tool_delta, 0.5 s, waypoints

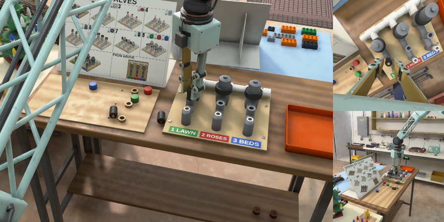R 96 759 1040, 0 100 0, 60 0 -80, 35. Base. Camera 1662, 2 63 77, 100 -3 0

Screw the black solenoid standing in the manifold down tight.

R500501500500500407500 B500500500
